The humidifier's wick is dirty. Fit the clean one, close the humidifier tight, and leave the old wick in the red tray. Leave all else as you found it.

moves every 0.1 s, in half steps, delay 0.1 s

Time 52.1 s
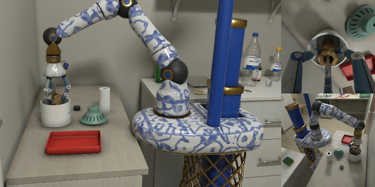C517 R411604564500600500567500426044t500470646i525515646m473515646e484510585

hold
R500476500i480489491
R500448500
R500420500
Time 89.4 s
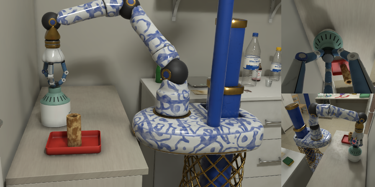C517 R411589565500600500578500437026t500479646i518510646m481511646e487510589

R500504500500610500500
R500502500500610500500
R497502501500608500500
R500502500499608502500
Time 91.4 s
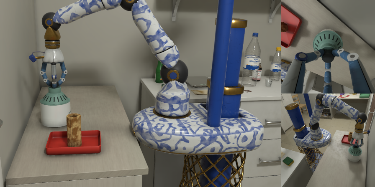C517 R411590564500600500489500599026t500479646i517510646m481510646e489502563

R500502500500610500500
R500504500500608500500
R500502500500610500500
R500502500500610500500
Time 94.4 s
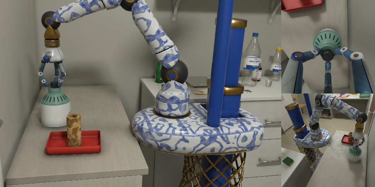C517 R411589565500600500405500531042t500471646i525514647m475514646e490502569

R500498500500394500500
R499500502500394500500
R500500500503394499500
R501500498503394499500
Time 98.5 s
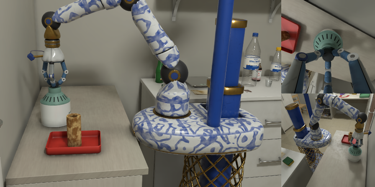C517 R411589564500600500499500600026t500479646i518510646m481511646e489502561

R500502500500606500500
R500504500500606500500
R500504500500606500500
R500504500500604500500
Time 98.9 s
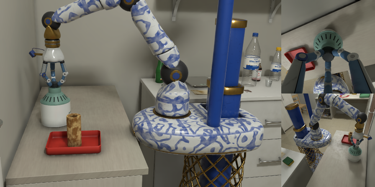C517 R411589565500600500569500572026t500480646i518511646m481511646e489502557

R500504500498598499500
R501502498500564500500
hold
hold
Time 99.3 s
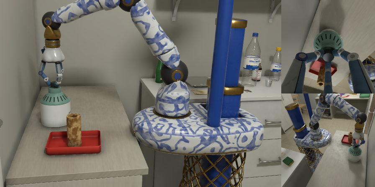C517 R411589565499600500599501514026t500479646i518510646m481511646e489502554

hold
R500502500t500506498i492495497m508496497
R500500500t500499500i499500500m501500500
Ri501500500m499500500
R500502500498494499500t500499500i501501500m499501500
R500502500500488500500t500498500i501501500m499501500
R500500500500478500500t500497500i502501500m498501500
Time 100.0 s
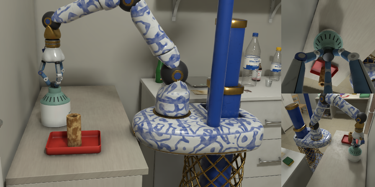C517 R411589565500600500599500517030t500477646i520512647m479512646e489502554

R501500498500446500500t500495500i505503500m495503500
R500500500500412500500t500495500m496502500
R500500500500396500500
R500498500502394501500
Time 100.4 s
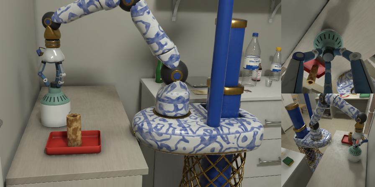C517 R411589564500600500586500551039t500473646i523514647m476514646e489502555

R502498501502394501500i501500500
R502498501500394500500
R500498500501392498500
R499500502501392498500
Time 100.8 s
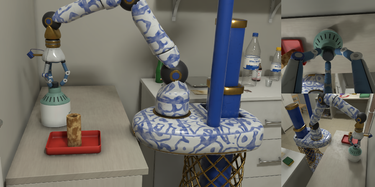C517 R411589564500600500526500596042t500471646i525515647m475514646e489501559

R500500500500392500500
R500500500500394500500e502498524
R500498500500394500500
R500498500500394500500
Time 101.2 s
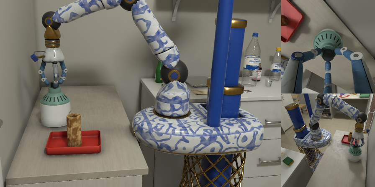C517 R411589564500600500450500587042t500471646i525514647m475514646e489501563

R500498500500394500500
R500498500500392500500
R500500500500392500500
R500500500501392498500
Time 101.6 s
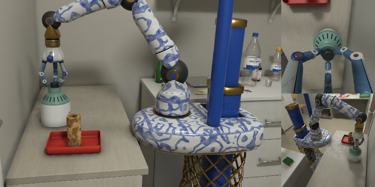C517 R411589564500600500404500527042t500471646i525514647m475514646e490501567

R500500500501394498500
R500500500500394500500
R502500501500394500500
R502500501500394500500e501506526
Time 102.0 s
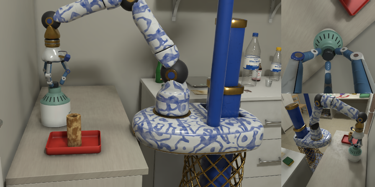C517 R411589564500600500413500451042t500471646i525514647m475514646e489502570

R500500500500394500500
R500500500502392501500
R500500500502394501500
R500500500501400498500
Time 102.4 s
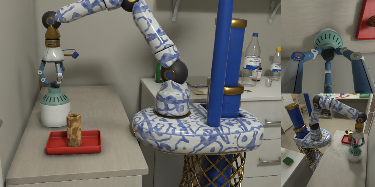C517 R411589564499600500482500402042t500471646i525514647m475514646e490503576

R500500500501438498500
R500500500500476500500
hold
hold
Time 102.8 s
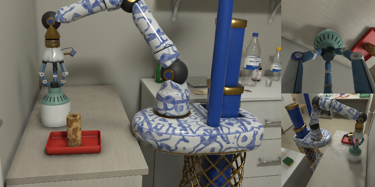C517 R411589564500600500519500402042t500471646i525514647m475514646e489504577

Rt500502500i497498500m502499500
Rt500505500i495497500m504498500
R500498500500502500500
R500500500500504500500t500505500i495497500m504498500
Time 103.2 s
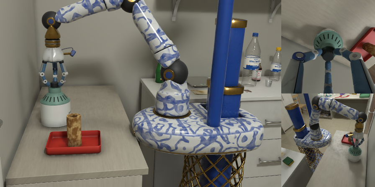C517 R411589565500600500519500402035t500474646i522513647m477513646e489504577

R500500500500506500500t500505500i495497500m504498500
R500500500500508500500t500505500i495497500m504498500
R500500500500512500500t500501500i498499499m501500500
R500500500500520500500t500505498i492496496m507496497
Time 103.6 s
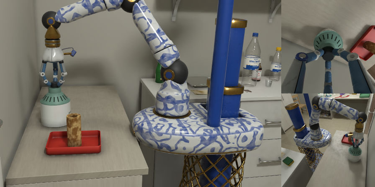C517 R411589565500600500514500401028t500478647i519511648m480512647e489504577

R500502500500532500500t500510495i485492492m513492493
R500502500500562500500t500513493i482490490m516490491
R500502500500588500500t500512494
R500504500500602500500t500510495i484492492m513492493
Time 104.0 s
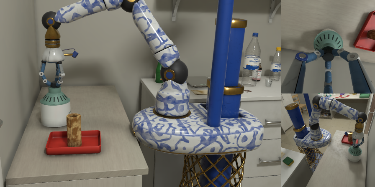C517 R411589564500600500470500404026t500480646i518510646m482511646e489503574

R500504500499604502500t500511495i483491491m515491492
R500506500499606502500m515491493
R500504500500604500500
R500504500498606499500
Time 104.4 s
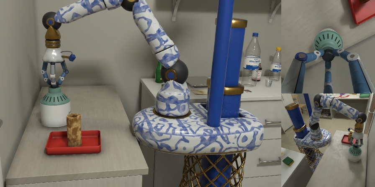C517 R411589564500600500413500452026t500479646i518510646m481511646e489502570

R500504500498604499500
R500504500500606500500
R499504502500606500500
R502504501500606500500
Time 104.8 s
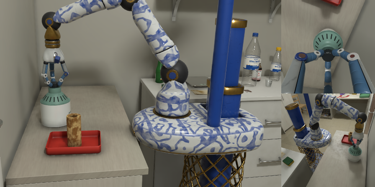C517 R411589564500600500401500516026t500479646i518510646m481511646e489502567

R502504501500606500500
R502502501500604500500
R502502501498604499500
R502504501498604499500
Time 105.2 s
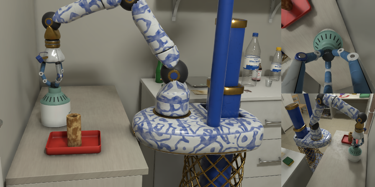C517 R411589564500600500440500580026t500479646i518510646m482511646e489501563

R502504501500606500500
R502502501500606500500
R502504501500606500500
R502504501500604500500
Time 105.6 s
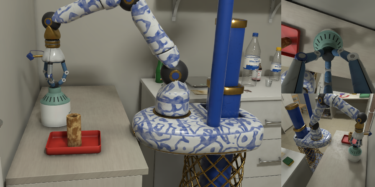C517 R411589565500600500522500597026t500479646i518510646m482510646e489501558

R501504498500604500500
R501504498500604500500
R503504499500606500500
R501504498498606499500
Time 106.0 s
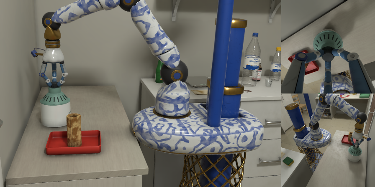C517 R411589565500600500578500563026t500479646i518510646m482510646e489502555

R501504498498598499500
R501502498500562500500
hold
R501504498500504500500
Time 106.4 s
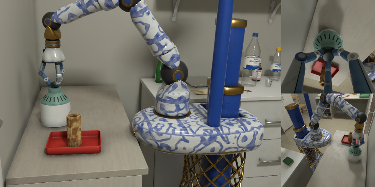C517 R411589565499600500599501511026t500479646i518510646m482510646e489502552

hold
R500502500t500509496i487494494m511493495
Rt500503499i495498499m504498499
R500500500t500499500i501500500m499500500
R500500500501496498500t500499500i501500500m499501500
R500502500501494498500t500498500i501501500m499501500
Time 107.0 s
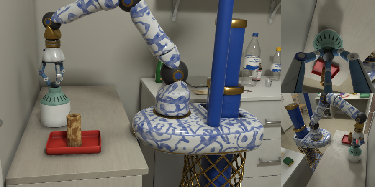C517 R411589565499600500599501510028t500478646i519510647m481511646e489502552

R500502500500490500500t500498500i502501500m498501500
R500500500500478500500t500495500i505503500m496503500
R500500500500446500500i505504500
R500500500500414500500t500497500i504503500m497502500
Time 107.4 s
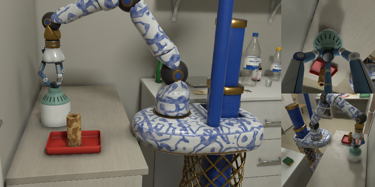C517 R411589565500600500598500519034t500475646i522512647m478512646e488502552

R502498501500398500500t500498500
R500498500500396500500
R500498500500394500500
R500498500500396500500
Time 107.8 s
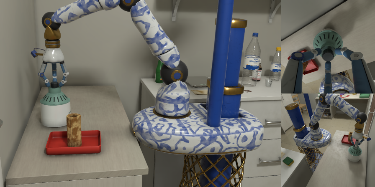C517 R411589565500600500564500577042t500471646i525514647m476514646e489502555

R500498500500396500500m499500501
R500500500500396500500
R500500500500394500500
R502498501500394500500
